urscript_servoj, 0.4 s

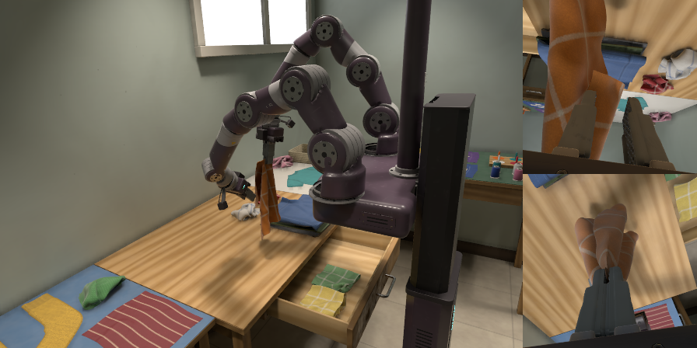R joints -11 21 8 112 11 33 -72, 431 -91 1128, 7 12 -99, -96 27 -4, 3. L joints -6 30 68 45 64 54 -134, 480 -17 1009, -1 -73 -68, 100 -4 2, 29. Torso joints 852. Base. Camera -225 917 1485, 53 -78 -32, -84 -54 -7
servoj([-0.1986, 0.3739, 0.1462, 1.9634, 0.1964, 0.5704, -1.2581]) # right
rq_move(247) # right
servoj([-0.1015, 0.5210, 1.1848, 0.7881, 1.1104, 0.9491, -2.3438]) # left
rq_move(176) # left
set_torso([0.852])
set_base([0.000, 0.000, 0.0000])

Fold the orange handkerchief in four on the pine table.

servoj([-0.1944, 0.3768, 0.1456, 1.9574, 0.1995, 0.5785, -1.2903]) # right
rq_move(255) # right
servoj([-0.1045, 0.5181, 1.1848, 0.7951, 1.1140, 0.9489, -2.3278]) # left
